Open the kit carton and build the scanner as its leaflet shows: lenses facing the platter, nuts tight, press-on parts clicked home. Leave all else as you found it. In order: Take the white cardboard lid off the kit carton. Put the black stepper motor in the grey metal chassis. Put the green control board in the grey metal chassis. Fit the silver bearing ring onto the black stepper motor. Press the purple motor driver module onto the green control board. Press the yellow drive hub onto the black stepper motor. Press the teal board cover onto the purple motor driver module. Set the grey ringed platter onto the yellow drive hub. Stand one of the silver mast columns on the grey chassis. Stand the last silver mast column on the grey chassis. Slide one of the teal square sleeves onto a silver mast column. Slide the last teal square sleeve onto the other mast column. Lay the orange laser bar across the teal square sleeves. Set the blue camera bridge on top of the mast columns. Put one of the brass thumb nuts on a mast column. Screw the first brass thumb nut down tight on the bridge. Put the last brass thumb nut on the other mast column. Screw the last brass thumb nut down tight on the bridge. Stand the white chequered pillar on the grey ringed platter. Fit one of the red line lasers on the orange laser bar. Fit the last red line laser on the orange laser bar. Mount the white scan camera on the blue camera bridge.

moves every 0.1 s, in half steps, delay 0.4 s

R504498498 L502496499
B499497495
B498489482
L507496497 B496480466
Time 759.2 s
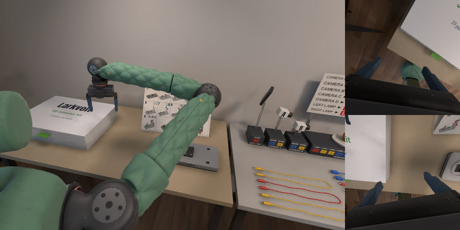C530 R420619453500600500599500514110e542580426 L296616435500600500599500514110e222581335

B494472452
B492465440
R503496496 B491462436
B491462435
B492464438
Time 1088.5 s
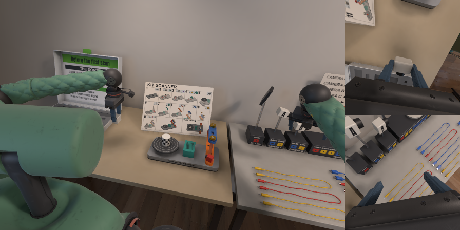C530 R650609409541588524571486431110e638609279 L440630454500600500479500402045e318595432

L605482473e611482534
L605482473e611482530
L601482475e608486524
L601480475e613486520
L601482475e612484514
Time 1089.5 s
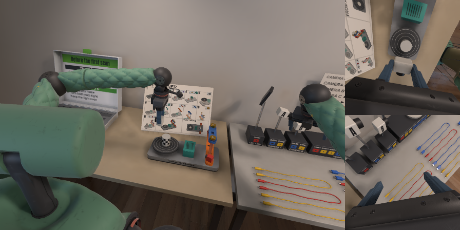C530 R650609409541588524571486431110e638609280 L495622442500600500480500402045e367584447

L600480473e612490485
L601482475e615494482
L603482474e619494476
L603482474e616496470
L590490476e604502472
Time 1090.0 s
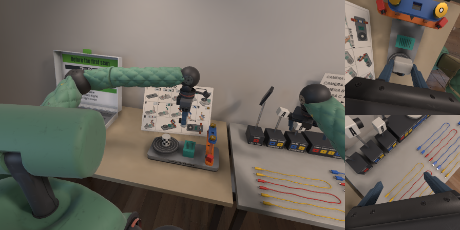C530 R650609409541588524571486431110e638609280 L526617435500600500479500402045e401579445

L570498480e584510476
L543510489e557514485
L522518494e538518491
L504510498
L498502496500500500500
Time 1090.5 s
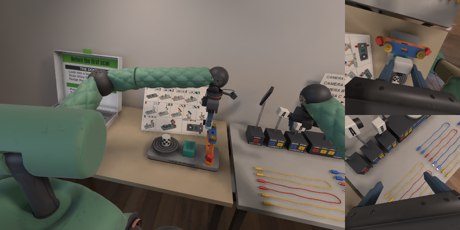C530 R650609409541588524571486431110e638609280 L552615429500600500480500402045e426576439

hold
hold
L497498499
L497500499500498500500
L497502499500496500500
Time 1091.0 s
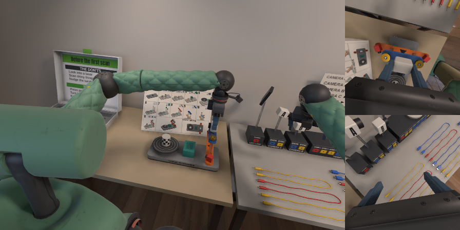C530 R649609409541588524571486431110e638609280 L555618428500600500479500402045e429578438

L498504496
L498504496
L497506499
L497508499
L497508499
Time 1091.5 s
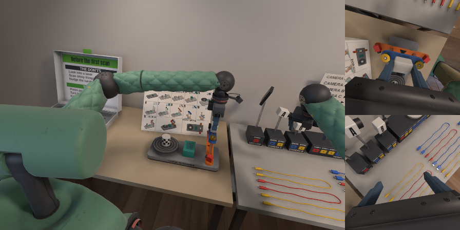C530 R650609409541588524571486431110e638609280 L555619428500600500481500402045e430578438

L496506497
L496506497
L497506499
hold
hold
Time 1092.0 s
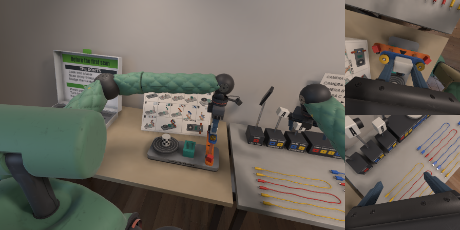C530 R650609409541588524571486431110e638609280 L555622428500600500481500402045e430580439

L497496499
hold
hold
hold
L496498497500500500513
hold
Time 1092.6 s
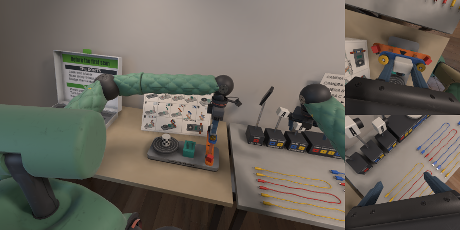C530 R650609409541588524571486431110e638609280 L555623428500600500481500402045e429580439

hold
hold
hold
hold
L499488498
L499468498
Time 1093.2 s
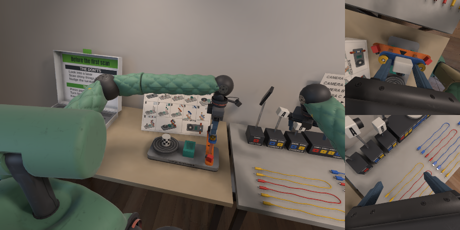C530 R650609409541588524571486431110e638609280 L555623428500600500481500402058e429581439

L494444496
L486420493
L468410488e492460488
L440420480e466462498
L417444473e445478510
L405464471e434488515
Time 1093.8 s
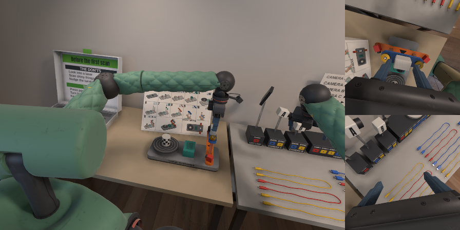C530 R650609409541588524571486431110e638609280 L555617428500600500481500402058e430578438

L407476471
L432482477
L459488484
L481496491
hold
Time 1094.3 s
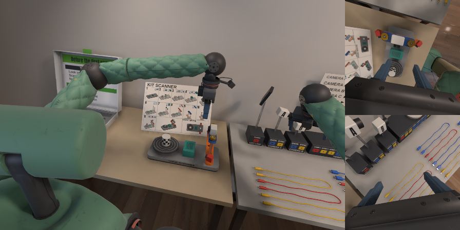C530 R649609409541588524571486431110e638609280 L539599422500600500481500402058e415568439

hold
hold
L496496497
hold
hold
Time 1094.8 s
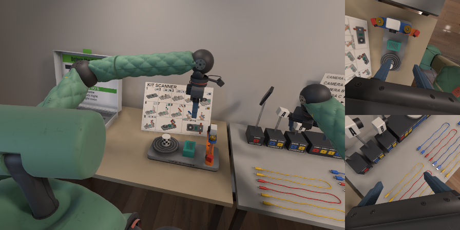C530 R650609409541588524571486431110e638609280 L529597419500600500481500402058e407568440

hold
hold
hold
hold
hold
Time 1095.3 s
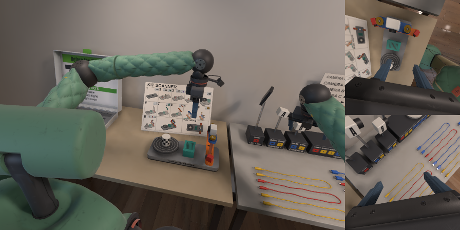C530 R649609409541588524571486431110e638609280 L529597419500600500481500402058e407568440

hold
hold
hold
hold
hold
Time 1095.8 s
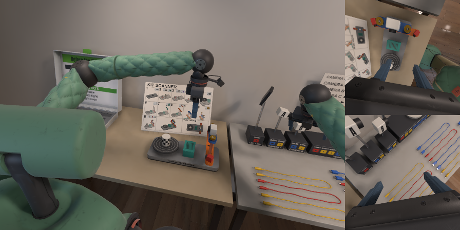C530 R650609409541588524571486431110e638609280 L529597419500600500481500402058e407568440

done
